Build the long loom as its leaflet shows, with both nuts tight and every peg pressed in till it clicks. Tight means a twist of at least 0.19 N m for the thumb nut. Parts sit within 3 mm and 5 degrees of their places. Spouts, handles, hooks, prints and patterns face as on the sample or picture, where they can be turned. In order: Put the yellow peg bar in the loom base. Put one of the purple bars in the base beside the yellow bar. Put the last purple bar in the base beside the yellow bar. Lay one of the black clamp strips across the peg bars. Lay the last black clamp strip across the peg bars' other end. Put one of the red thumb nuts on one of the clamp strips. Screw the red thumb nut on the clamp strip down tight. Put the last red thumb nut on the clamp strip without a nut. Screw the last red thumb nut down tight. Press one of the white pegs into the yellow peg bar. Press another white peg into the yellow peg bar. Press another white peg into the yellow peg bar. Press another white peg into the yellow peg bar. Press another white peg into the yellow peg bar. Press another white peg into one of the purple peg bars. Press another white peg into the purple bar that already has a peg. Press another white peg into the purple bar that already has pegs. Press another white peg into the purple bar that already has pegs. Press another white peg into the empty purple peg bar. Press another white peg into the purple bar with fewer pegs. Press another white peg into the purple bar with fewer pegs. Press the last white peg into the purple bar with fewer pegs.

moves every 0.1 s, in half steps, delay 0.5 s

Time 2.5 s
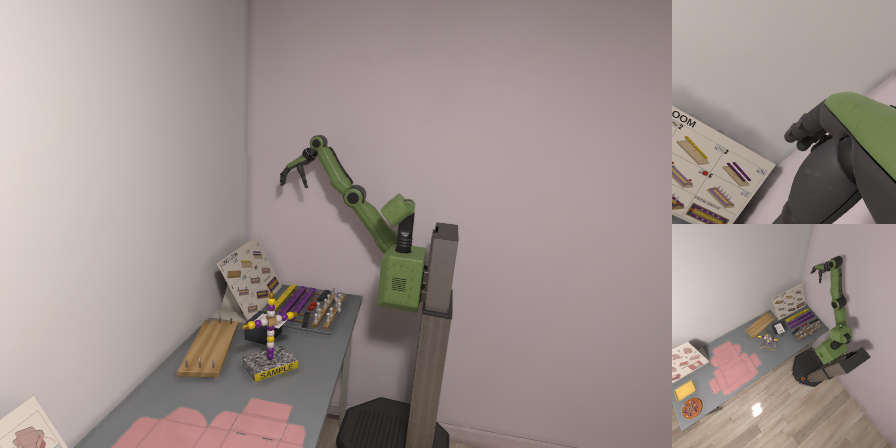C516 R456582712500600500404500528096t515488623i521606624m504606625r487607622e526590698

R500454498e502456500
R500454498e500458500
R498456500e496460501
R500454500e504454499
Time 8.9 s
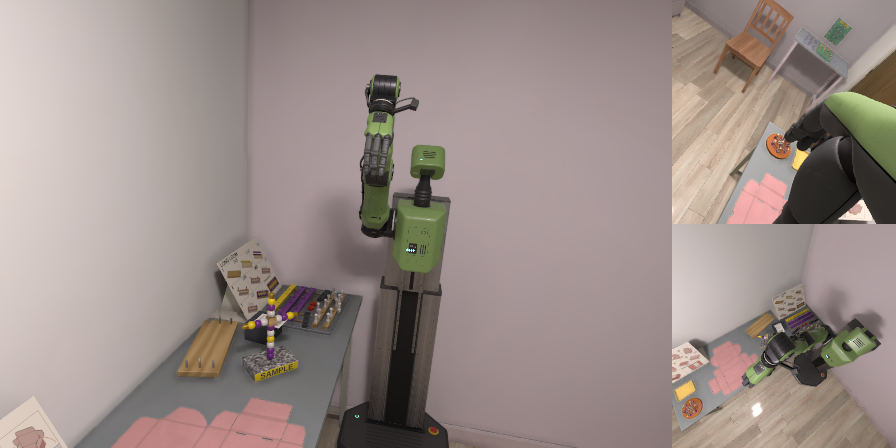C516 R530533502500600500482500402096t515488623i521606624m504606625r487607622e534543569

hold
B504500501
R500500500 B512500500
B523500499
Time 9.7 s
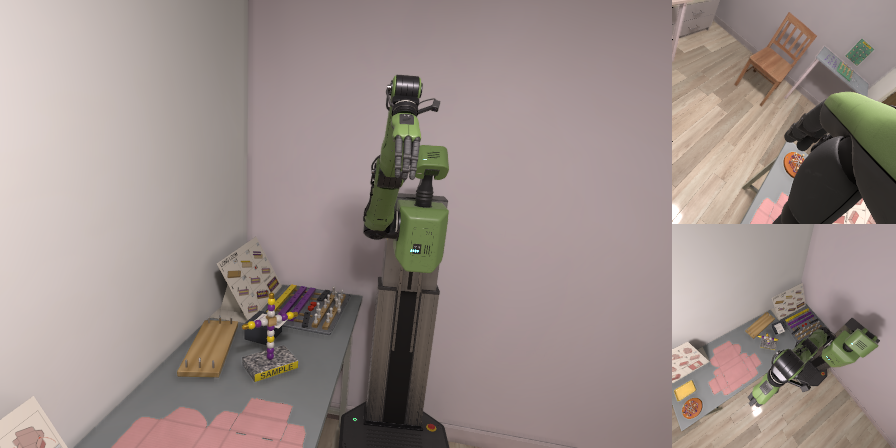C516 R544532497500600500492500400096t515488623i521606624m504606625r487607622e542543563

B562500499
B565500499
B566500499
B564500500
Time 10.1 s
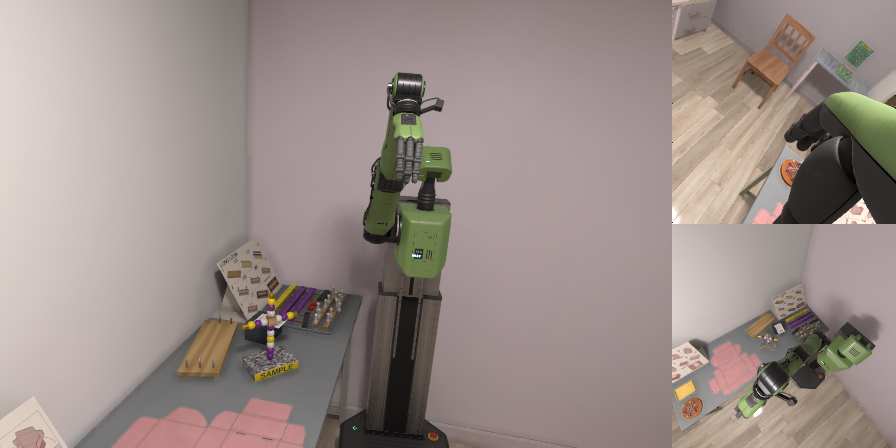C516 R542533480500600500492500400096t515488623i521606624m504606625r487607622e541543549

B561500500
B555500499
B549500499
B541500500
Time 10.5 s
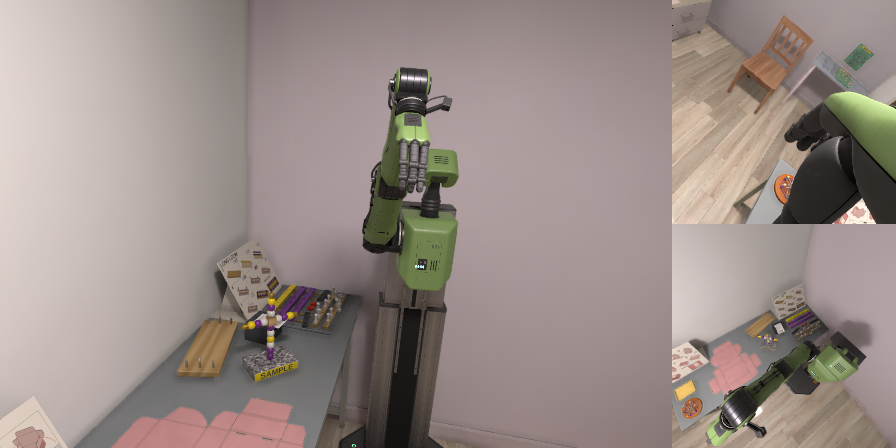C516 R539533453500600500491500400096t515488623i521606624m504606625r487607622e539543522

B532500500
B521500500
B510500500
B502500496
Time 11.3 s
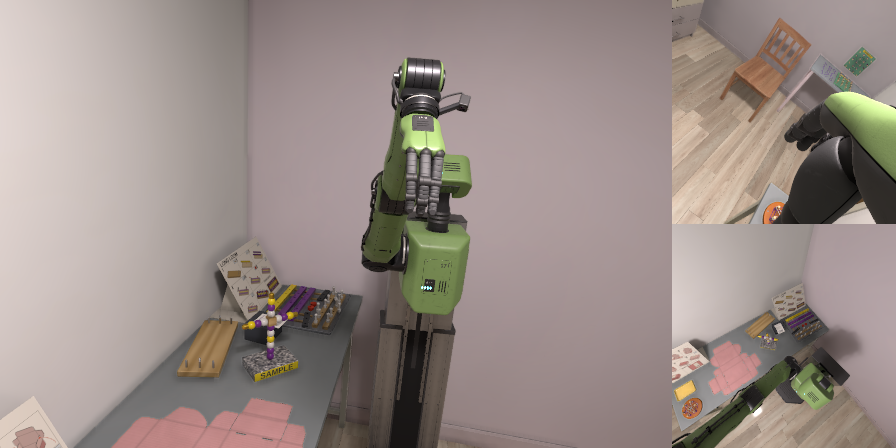C516 R536533413500600501491501400096t515488623i521606624m504606625r487607622e535543481

B509500447
B510500439
B511499432
R501498504 B512499427
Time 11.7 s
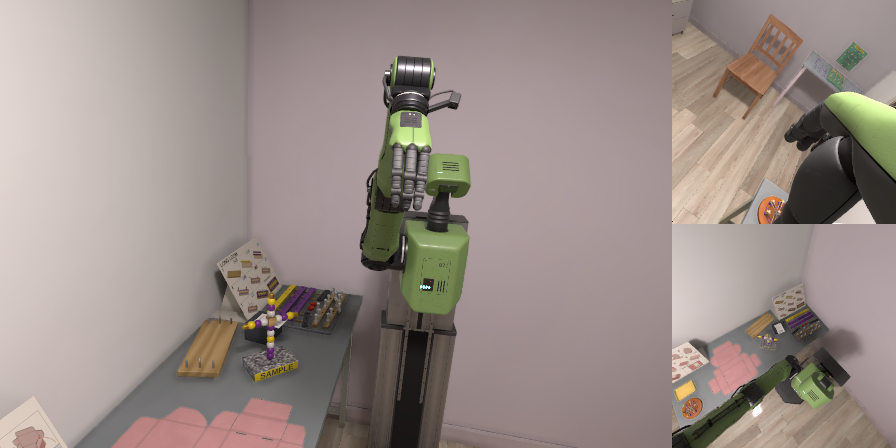C516 R529532416500600500486500401096t515488623i521606624m504606625r487607622e532543481

R498500501 B513499425
B513499423
B513499422
B512499423
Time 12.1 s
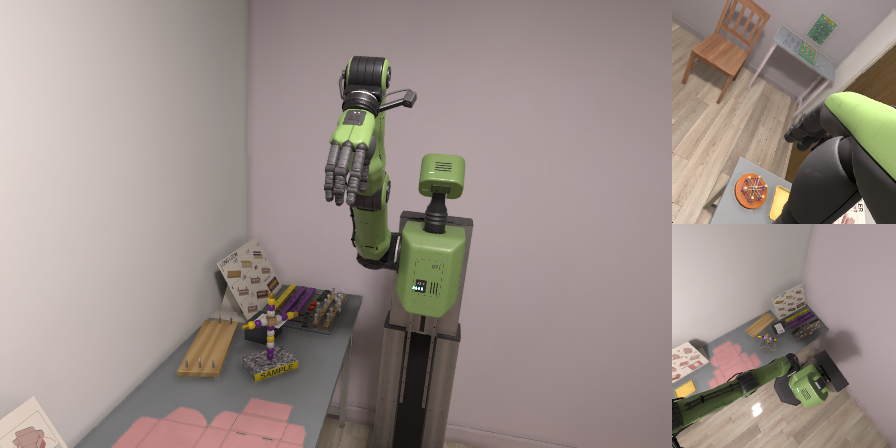C516 R504533423500600500470500405096t515488623i521606624m504606625r487607622e520543486

B512499426
B511499431
B511499438
B509499445
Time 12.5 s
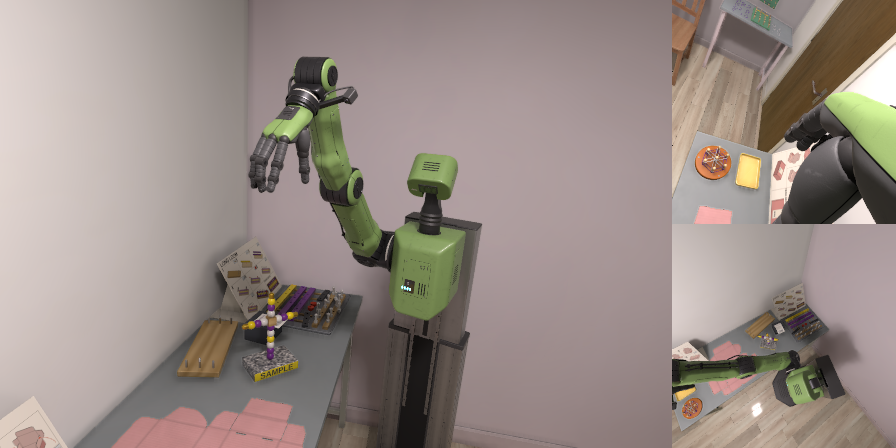C516 R474533438500600500448500414096t515488623i521606624m504606625r487607622e504543496

B508499454
R504498499 B506500463
B504500474
R503500497 B502500485
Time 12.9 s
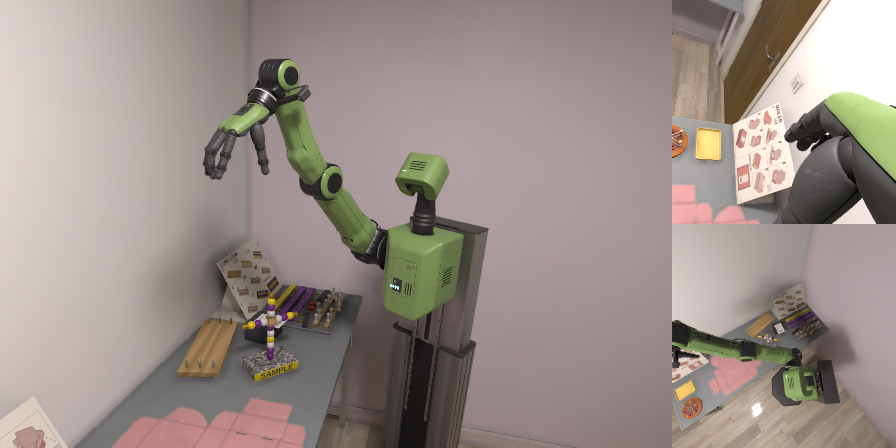C516 R452533458500600500433500426096t515488623i521606624m504606625r487607622e491543510

R504500495
hold
hold
hold
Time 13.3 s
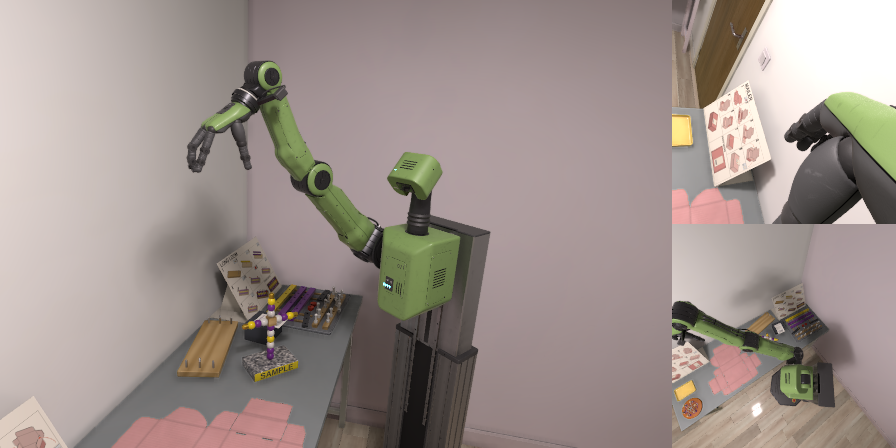C516 R437533475500600500422500438096t515488623i521606624m504606625r487607622e485543520

hold
hold
E490500
E466501
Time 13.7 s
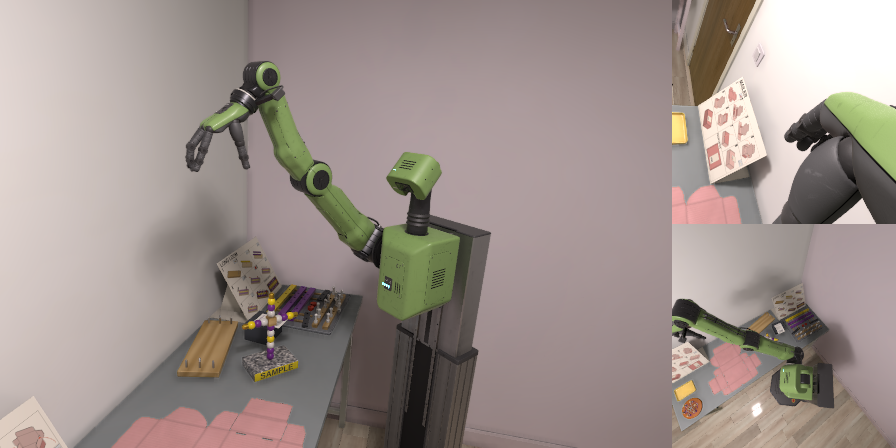C516 R436533477500600500421500439096t515488623i521606624m504606625r487607622e484544522

E434502
E401502
E376503
E361503
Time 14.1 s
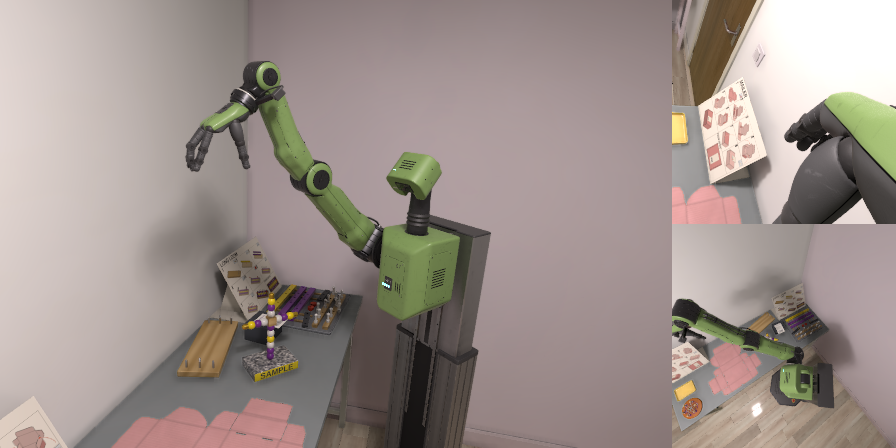C516 R436533477500600500421500439096t515488623i521606624m504606625r487607622e484543522

E359503
E370503
E393502
E425502
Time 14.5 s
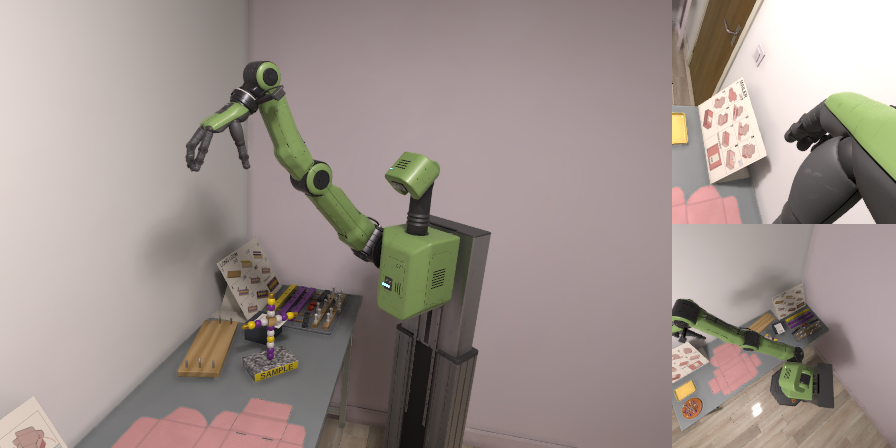C516 R436533477500600500421500439096t515488623i521606624m504606625r487607622e484543522

hold
hold
hold
hold
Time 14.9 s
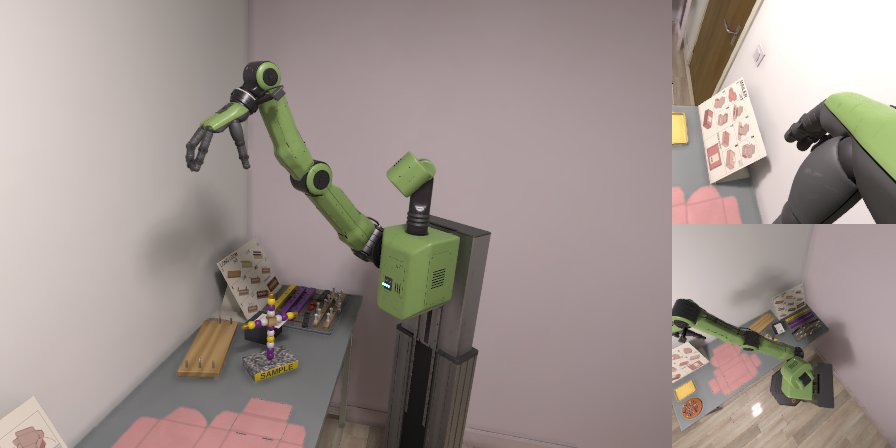C516 R436533477500600500421500439096t515488623i521606624m504606625r487607622e484543522

hold
hold
hold
R500498500
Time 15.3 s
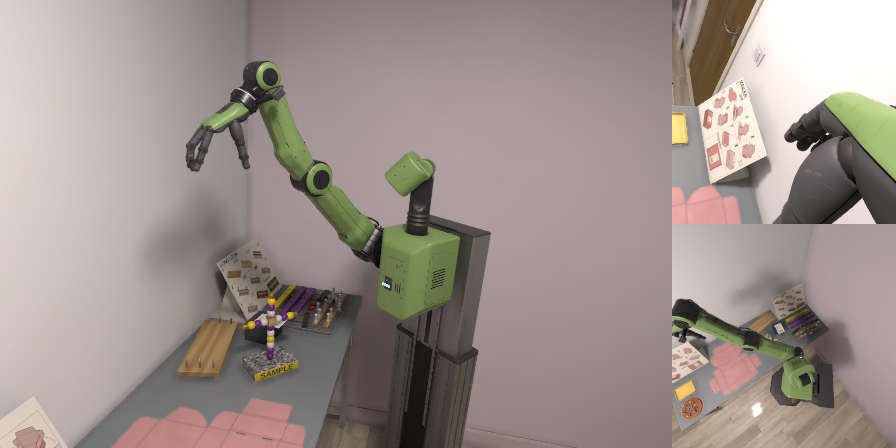C516 R436533477500600500421500439096t515488623i521606624m504606625r487607622e484543522

R500490500e500490500
R502480499e497482499
R502470499e497472497
R499460498e506454504
R499450498e519432516
R501448502e522430517
R503450501e513442510
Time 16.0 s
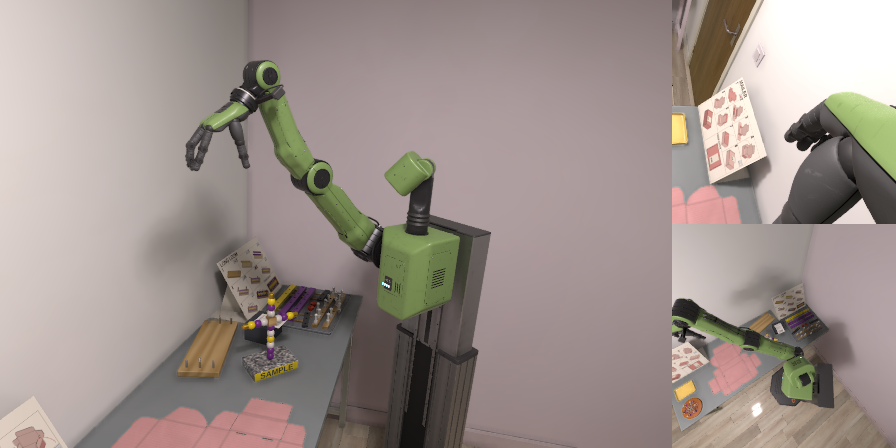C516 R436532477500600500421500439096t515488623i521606624m504606625r487607622e485542522

R500452500e507448506
R497456497e500456500
R497458497e496462495
R499454498e503454501
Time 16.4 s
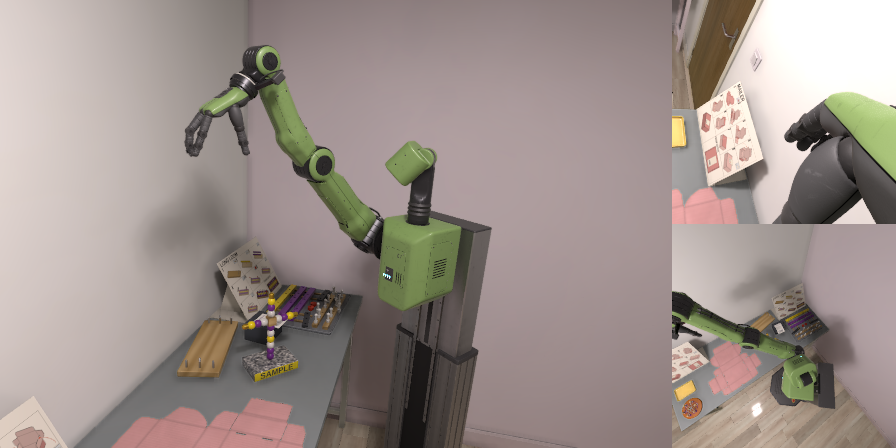C516 R436525476500600500421500439096t515488623i521606624m504606625r487607622e486532524

R502454499e503454501
R503456501e497462497
R500458500e494464496
R497458499e497458499
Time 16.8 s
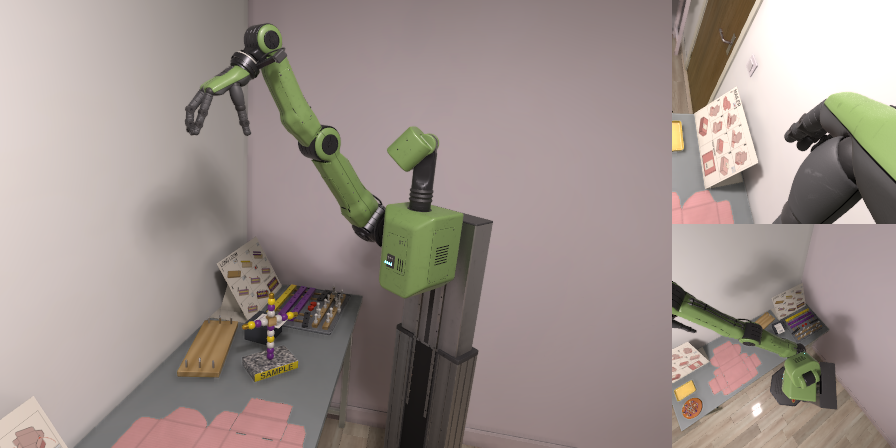C516 R437513477500600500421500439096t515488623i521606624m504606625r487607622e488520525

R499454498e506450504
R500454500e500456500
R503454501e497460499
R500456500e497462497
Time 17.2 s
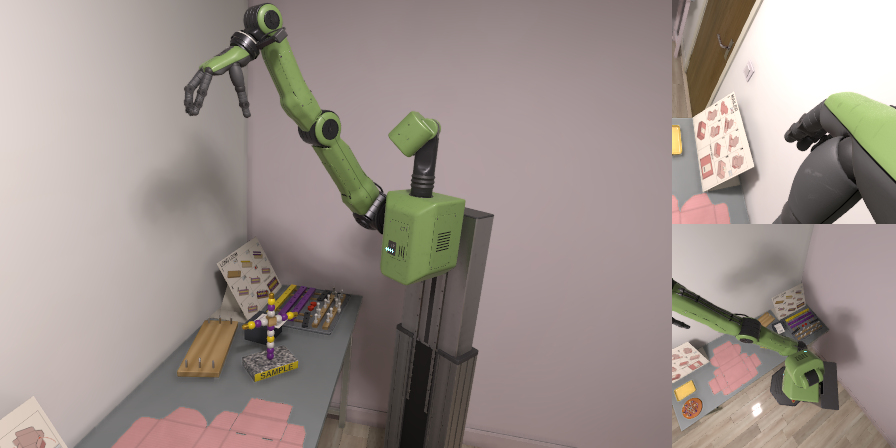C516 R437503477500600500421500439096t515488623i521606624m504606625r487607622e488510525

R499462498e485476489
R499472498e475494480
R499484498e484498487
hold
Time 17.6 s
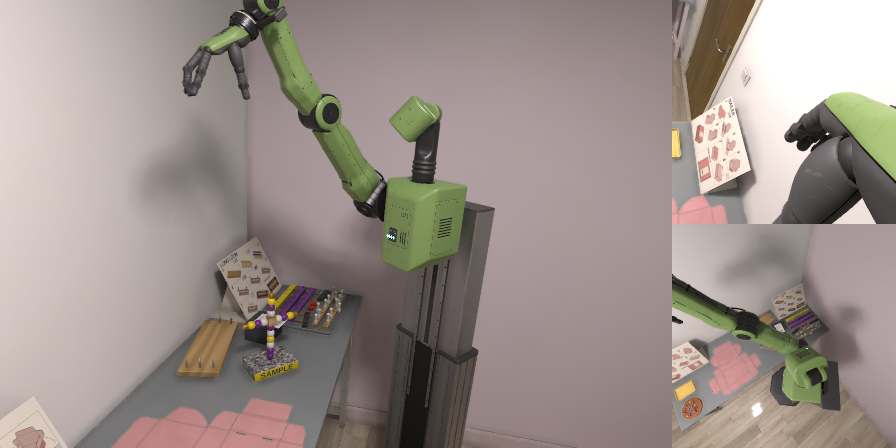C516 R436493477500600500421500439096t515488623i521606624m504606625r487607622e488500525

hold
R503498503
hold
hold
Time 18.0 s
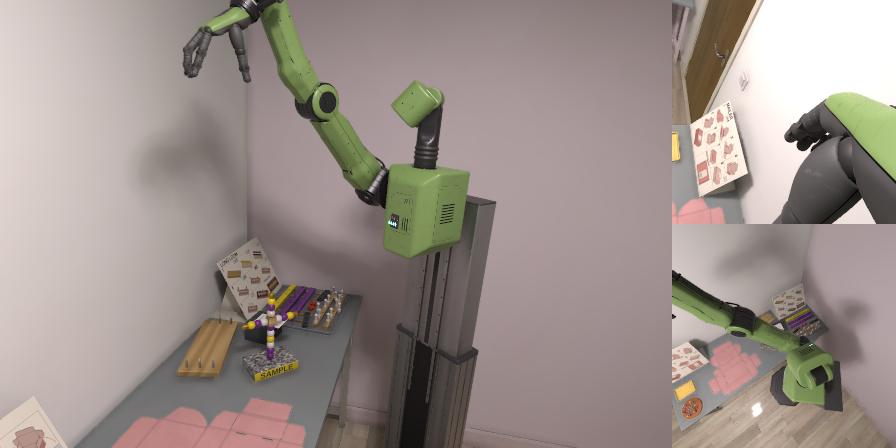C516 R437485477500600500421500439096t515488623i521606624m504606625r487607622e485495522

hold
Rr500498500
Ri501500500m501500500r500475500
Ri502500500m502500500r501445484
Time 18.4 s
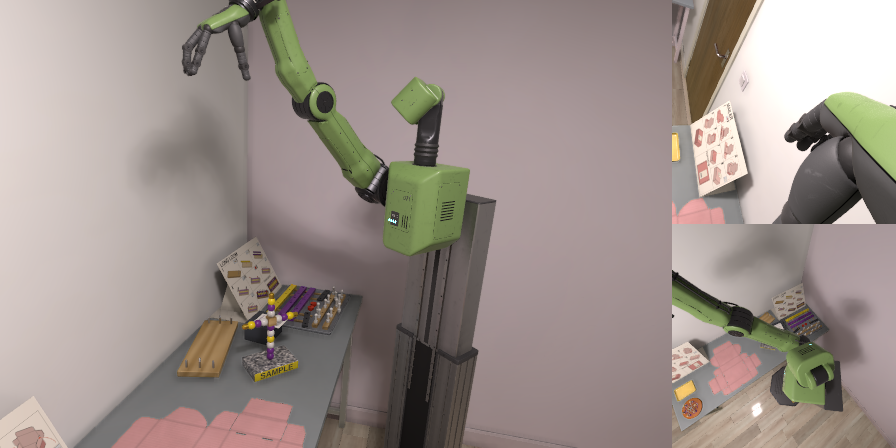C516 R437484477500600500421500439096t515488623i521606624m504606625r487607622e484495522

Rr502440459
Ri502500500r503461446
Rr502488463
Rr501498483
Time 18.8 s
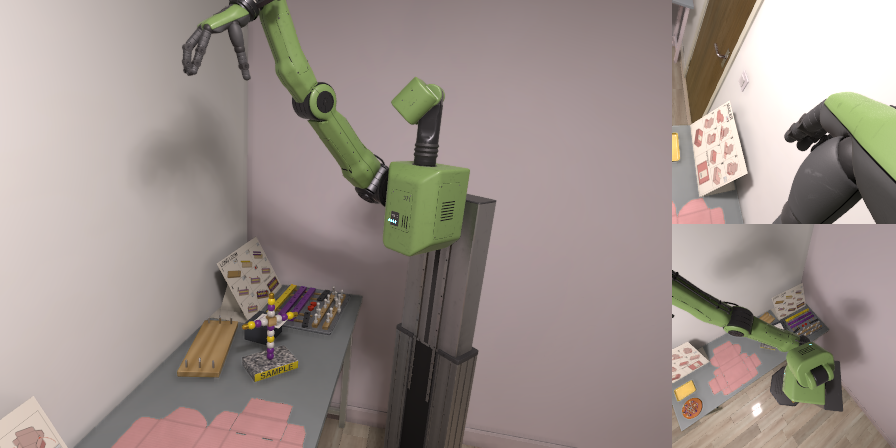C516 R436484477500600500421500439096t515488623i521606624m504606625r487606622e484495522

Rr500500495
R497500499t500505501i500492501m500495500
R483508496498500501500t500512501i500485501m500488500
R465516495496502502500i500486501m500488500
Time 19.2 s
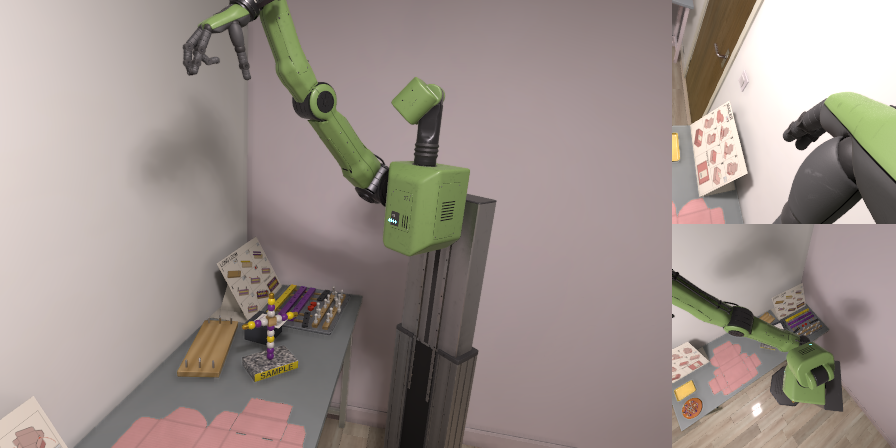C516 R437484477500600500421500439096t515488623i523605624m506606625r489541584e484495522

R441532492494504502500t500513500i500489500m500488500
R422546493493506503500t500513500i500489500m500488500
R413558499492508501500t500514500i500489500m500488500
R414564507494510500500t500513500i500489500m500488500
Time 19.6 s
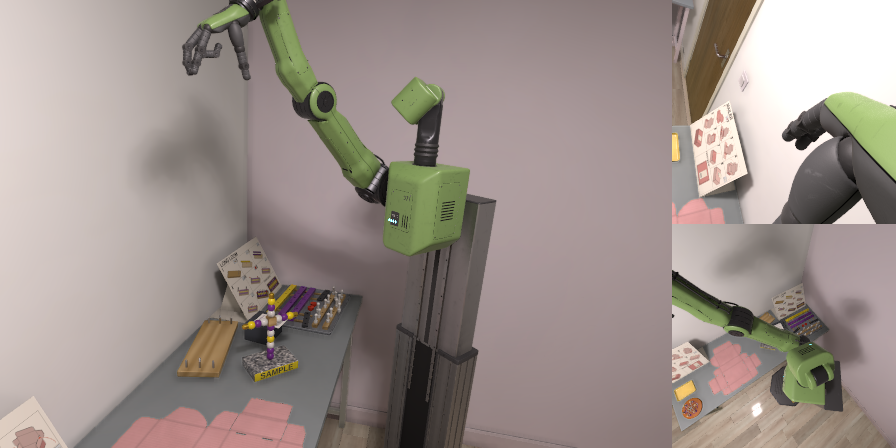C516 R436484477500600500421500439096t515489623i524603625m506605625r490540567e484494522

R420570516495510498500t500512500i500489500m501488500
R428574525497512497500t500509500i500495500m501489500
R436576533498512496500t500502500i500496500m500495500
R442582539500514496500t500502500m500497500
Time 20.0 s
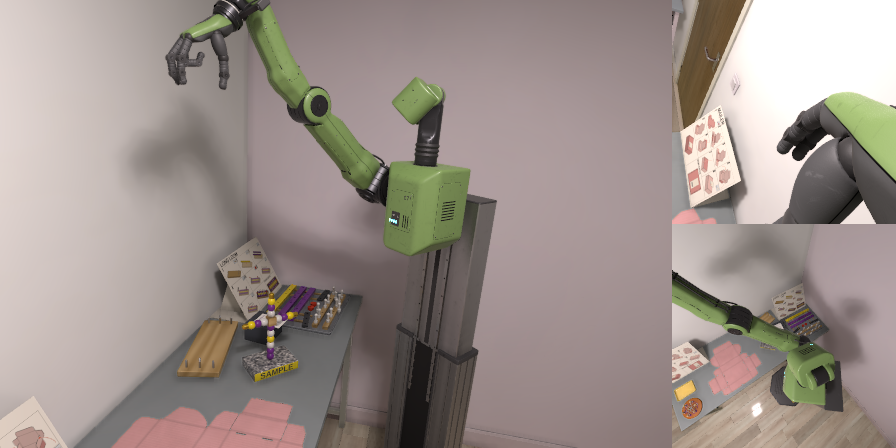C516 R425491475498600496419496441068t515505624i524586626m506590625r490540566e479499522

R450586542502514495500i500496500m500498500
R456588546502516495500t501510499i499494499m500494499r500500498
R463588548503516497500t500503499i500498499m500498499r500500499
R471590551505516496500t500499500i500502500m500501500r500499500
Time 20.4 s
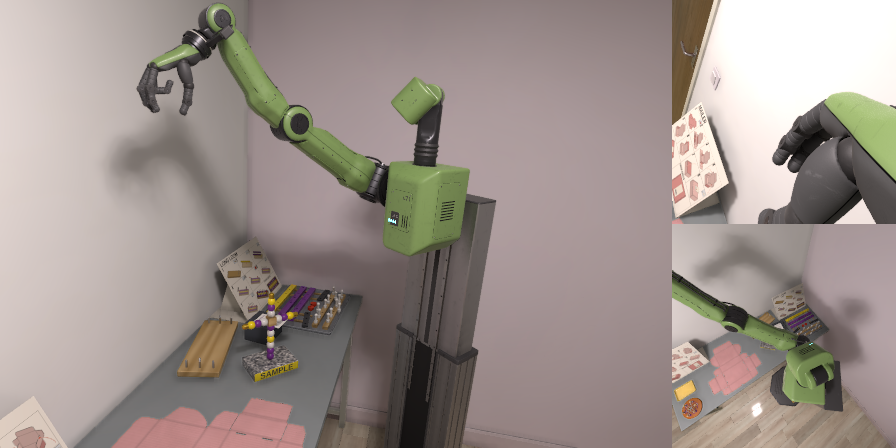C516 R407506478499600492415495448039t515520624i524573626m507574625r490540566e468512523

R476592551506516498500t499496501r500500501
R478592552504516500500
R483592553504516500500
R485592552504516500500
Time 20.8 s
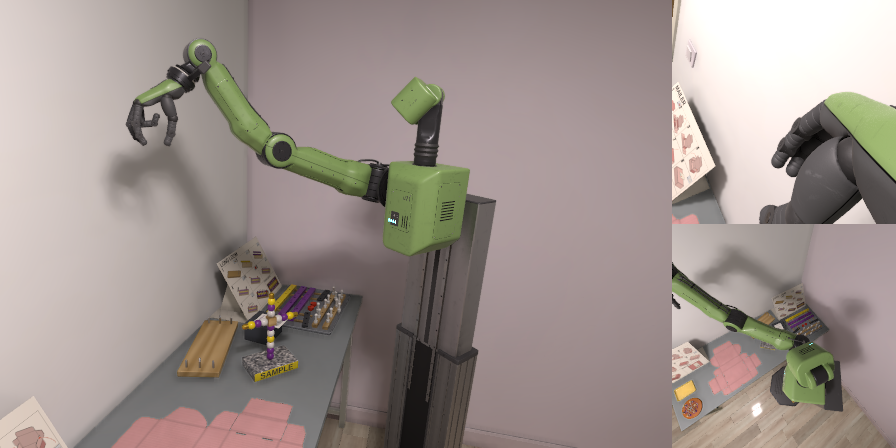C516 R395524487502600493409499458032t515523624i524569626m506570625r490541566e459530525

R485594554505516502500
R488592555506516504500
R490592554507516506500
R490592554507516506500
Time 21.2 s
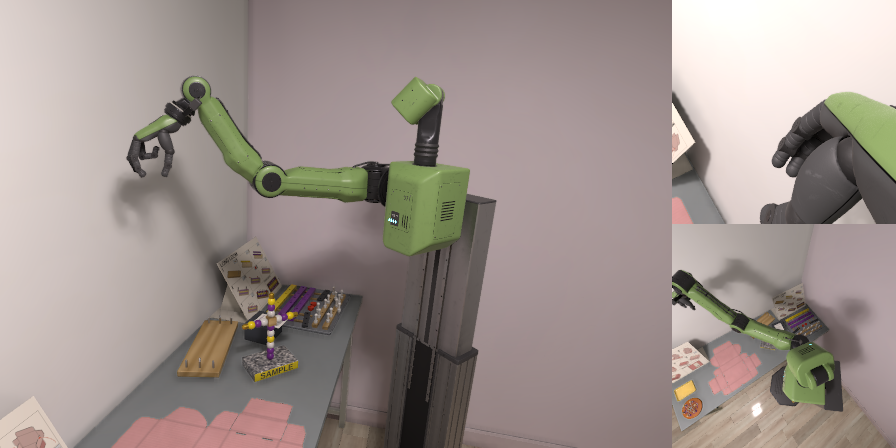C516 R389544498502600496405501470034t515522625i524571625m507571625r490540566e453551530

R490592556507516506500
R491590558507516508500
R494588559508514510500
R495588561508514510500
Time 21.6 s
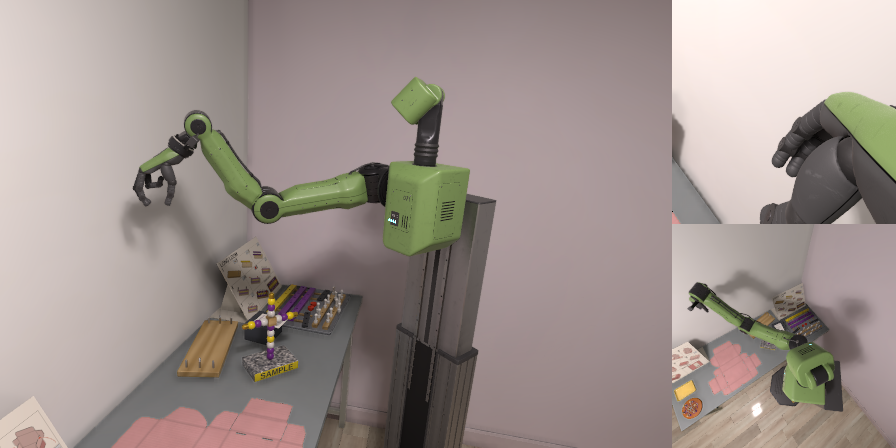C516 R386565510500600500402500482034t515522625i524571626m507571625r490540566e453570539

R495588561506512510500
R497586562506512510500
R501586565506510510500
R501584566506510510500
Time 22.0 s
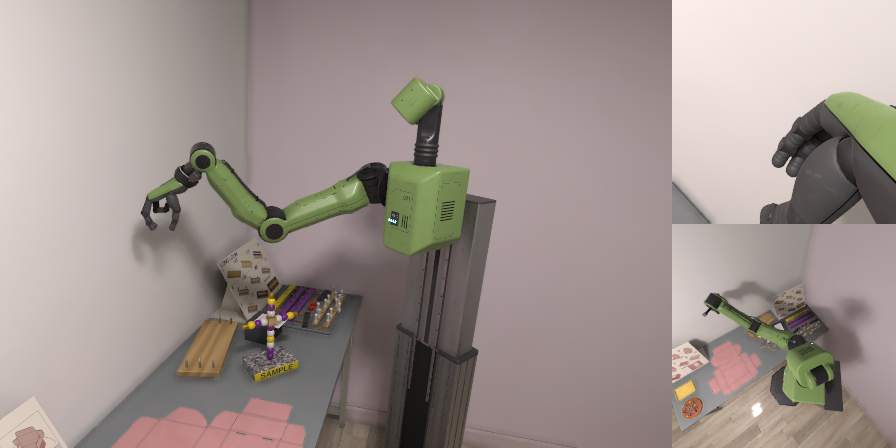C516 R383585522495600505400495494034t515522625i524571626m507571625r490540566e456588550

R504582568506508510500
R504574561506506508500
R504542535
R502512510501500502500
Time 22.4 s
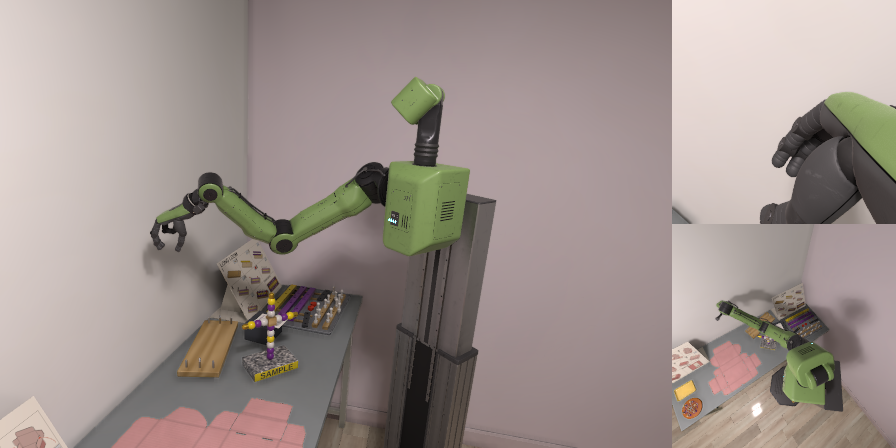C516 R382605536488599511401488503034t515522625i524571626m507571625r490540566e462601565

hold
R501500497500500500500
hold
R501508508
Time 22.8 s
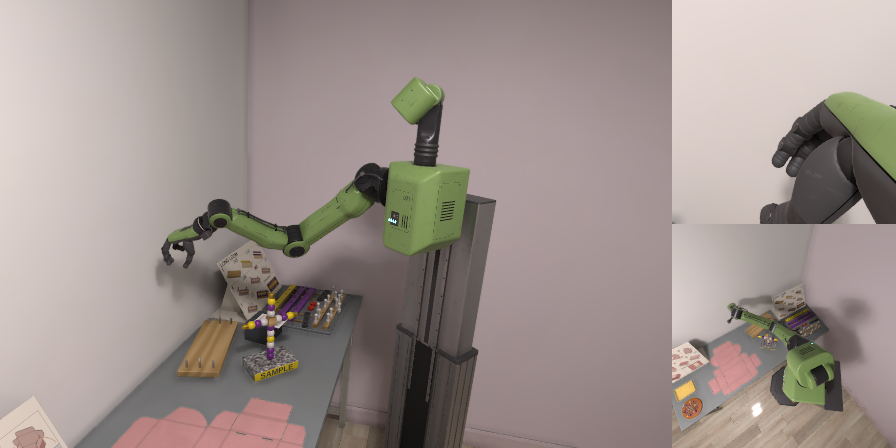C516 R382622550482597517402480509034t515522625i524571626m507571625r490540566e471609581

R506536534503502503500
R510566561505504507500
R515576574503504507500
R519576577503502507500
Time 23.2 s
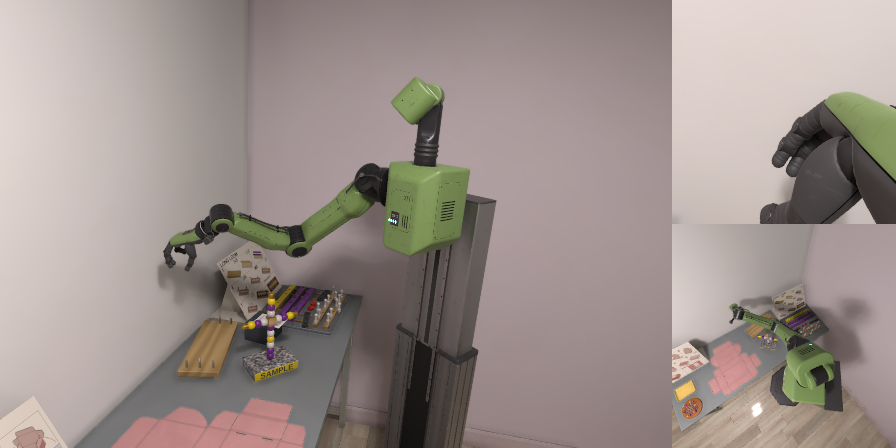C516 R383624552481597517403479509034t515522625i524571626m507571625r490540566e472609582

R522574575502500506500
R524572574502502504500
R527570576
R530566578
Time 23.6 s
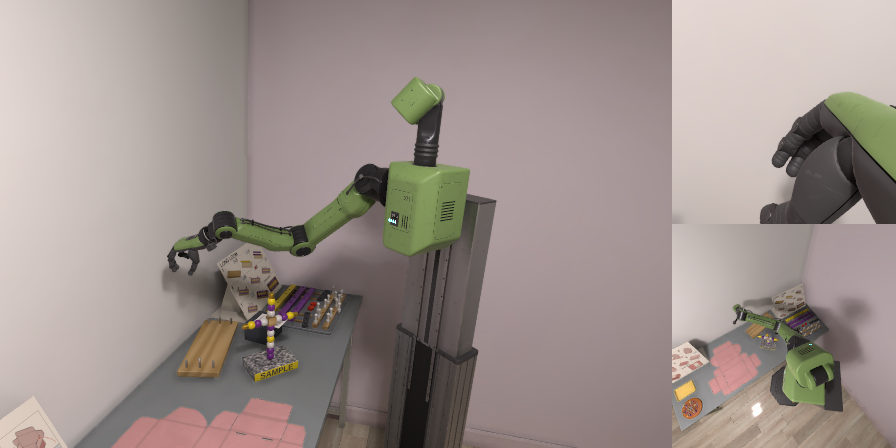C516 R383632559479596520403476510034t515522625i524571626m507571625r490540566e476610590

R533562581500498500500
R535560581499498498500
R538558582498500496500
R540554583498500494500
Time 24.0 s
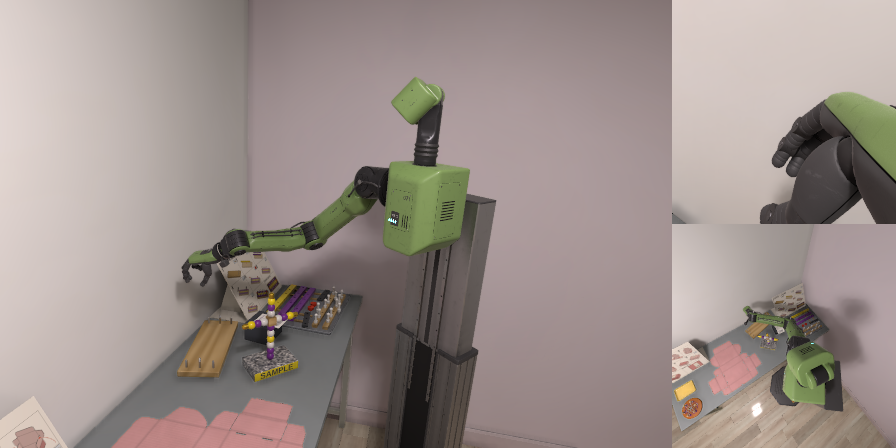C516 R388648576475594522405472511034t515522625i524571626m507571625r490540566e485609605

R541550585498500494500
R544546586495500493500
R546542587495500493500
R547538589496500491500
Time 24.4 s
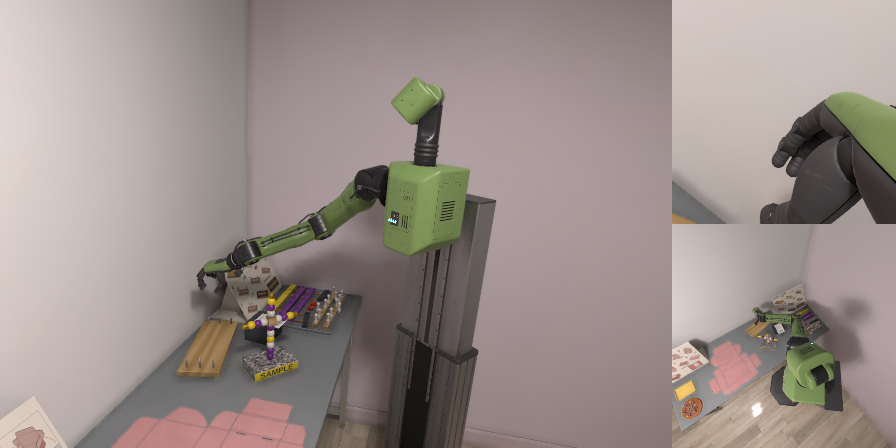C516 R395662594475594521404472510034t515522625i524571626m507571625r490540566e492603618

R550532590494500490500
R551526592494500490500
R551520593494500490500
R553514593493502488500
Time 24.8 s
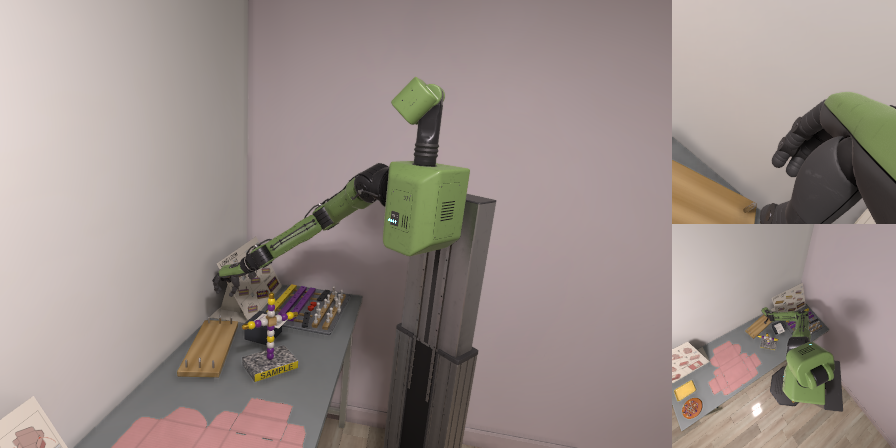C516 R404674612479596519403477511034t515522625i524571626m507571625r490540566e497596627

R553506593491502489500
R551498593491502489500
R551490593491502489500
R553484593491504489500
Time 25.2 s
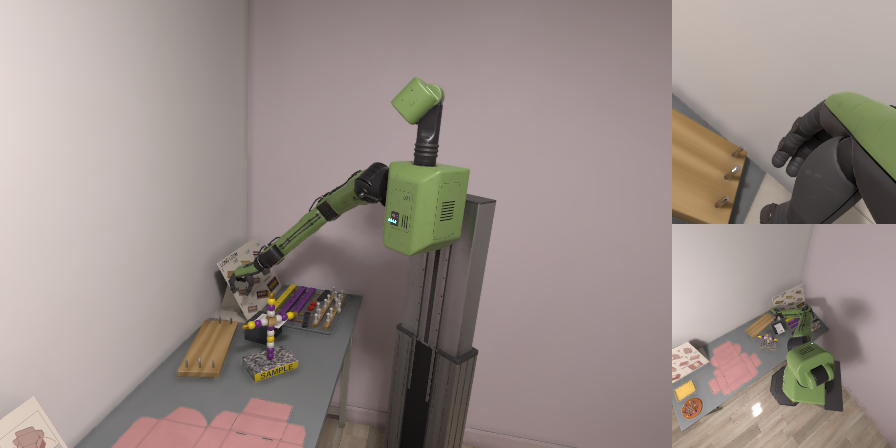C516 R415681632486598514402484511034t515522625i524571626m507571625r490540566e499588633

R551474592492504490500
R550466590492504490500
R546458585493506492500
R540450583495508493500
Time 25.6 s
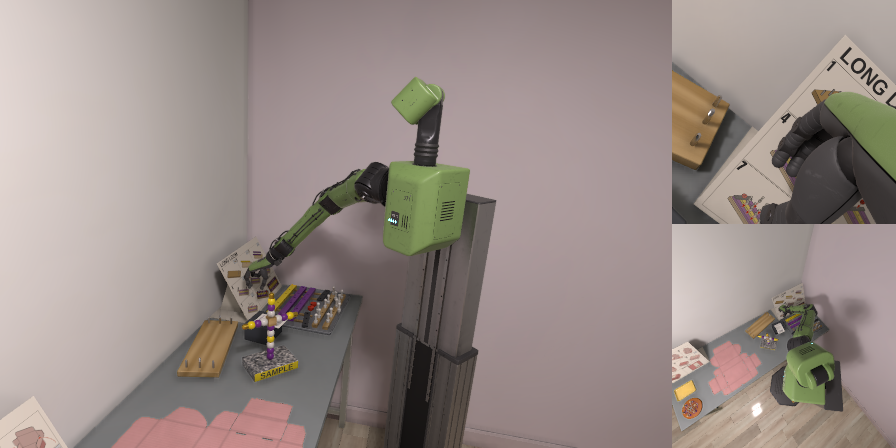C516 R427683653495600508401494513034t515522625i524571626m507571625r490540566e501582637

R535446579498508496500
R529446570500508500500
R519458553500508500500
R509472533503508501500
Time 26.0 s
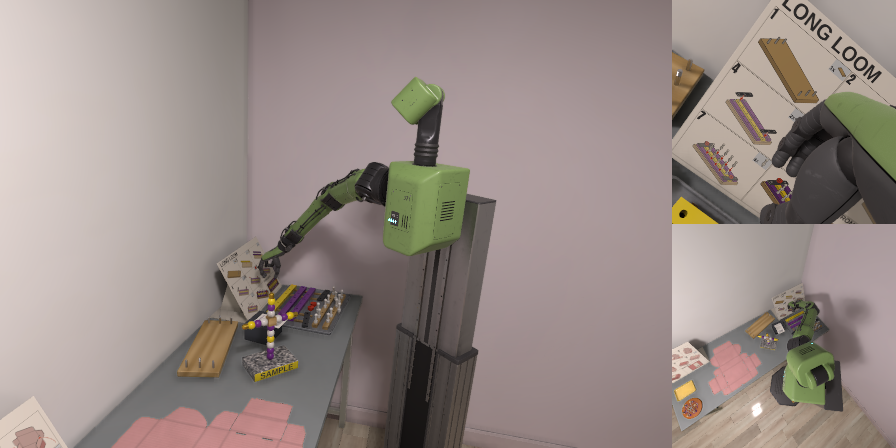C516 R438678673502600501401502516034t515522625i524571626m507571625r490540566e502579638

R502486516
hold
hold
hold
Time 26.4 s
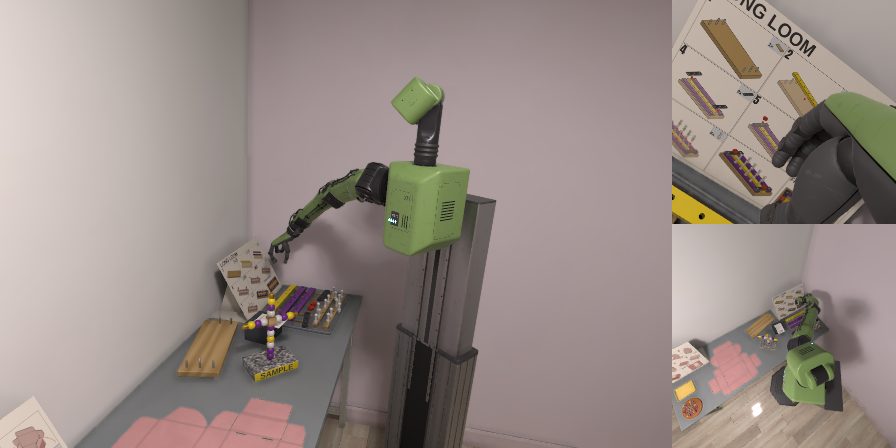C516 R446666690505600498403505522034t515522625i524571626m507571625r490540566e503578639

hold
hold
R501506497e500506500
R501516497e500516500
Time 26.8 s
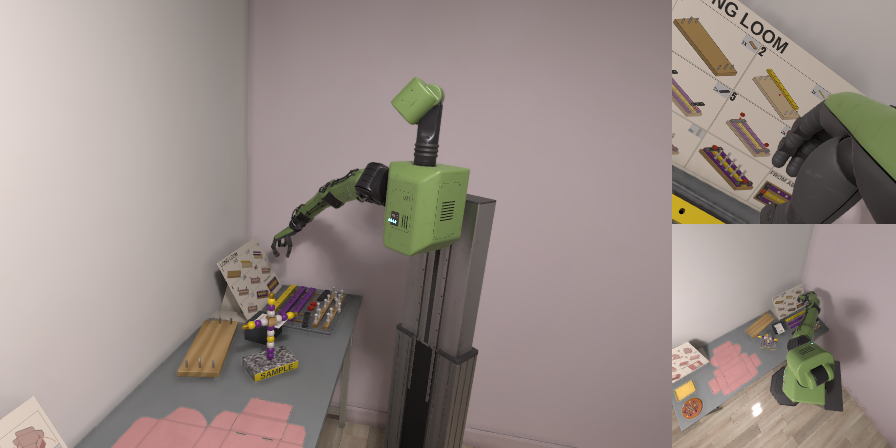C516 R447662695504600499403505525034t515522625i524571626m507571625r490540566e503577639

R500526500e500528500
R498536501e500538500
R498546501e500544500
R500552500e502548499
R501550502e502548499
R501546502e502546499
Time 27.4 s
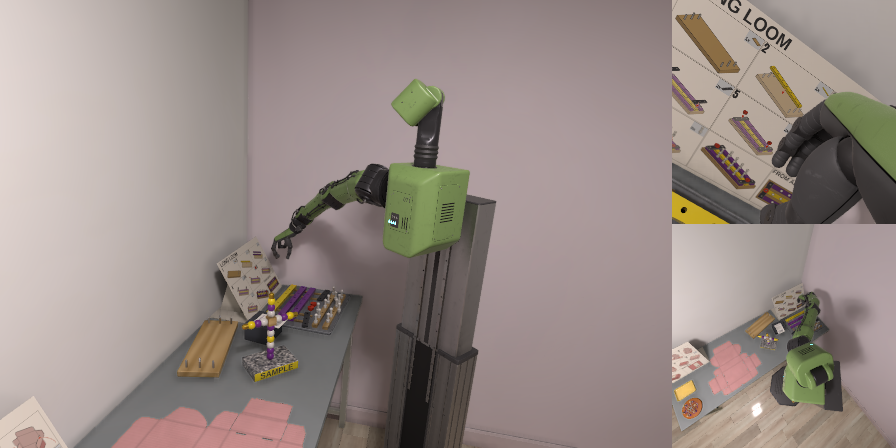C516 R447665695504600499403504525034t515522625i524571626m507571625r490540566e503579639

R500544500e500544500
R498546501e500544500
R498544501e500544500
R498544501e500544500
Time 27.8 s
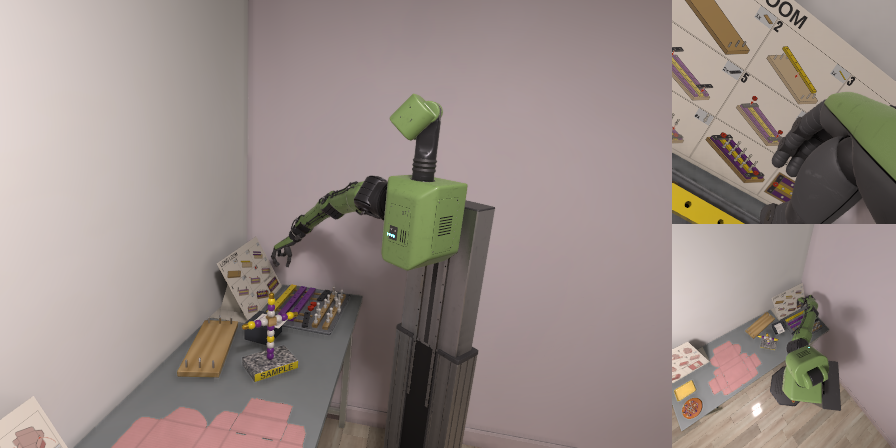C516 R447675695504600499403504525034t515522625i524571626m507571625r490540566e503588639

R499542503e500542500
R501544502e500544500
R500548500e502546499
R498544501e500544500
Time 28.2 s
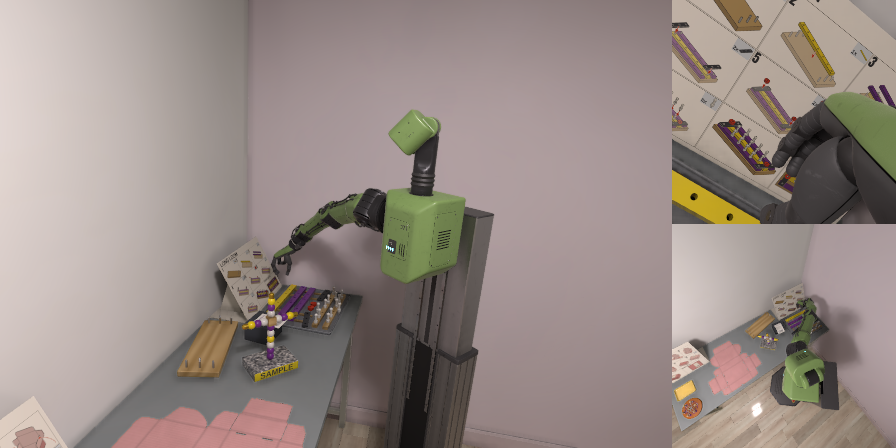C516 R447686695504600500403504525034t515522625i524571626m507571625r490540566e503598639

R498544501e500544500
R499546503e500544500
R501546502e502544499
R501544502e500544500
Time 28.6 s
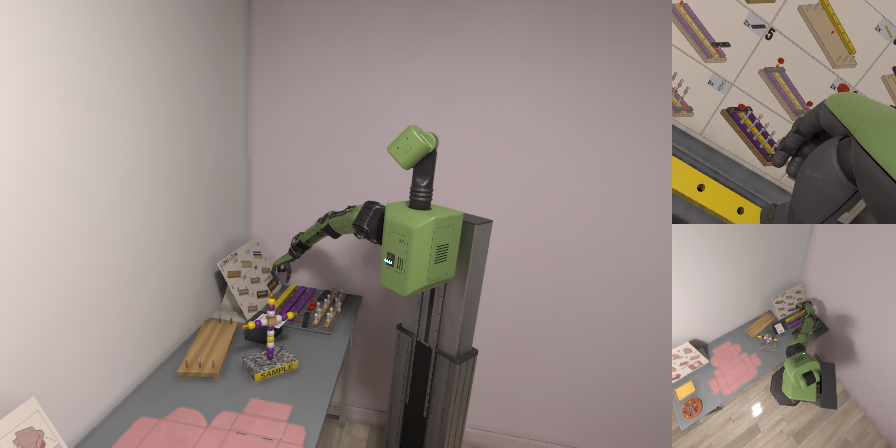C516 R447695695504600500403504525034t515522625i524571626m507571625r490540566e503608639

R498538501e498540501
R498528501e496534502
R500516500e496522502
hold
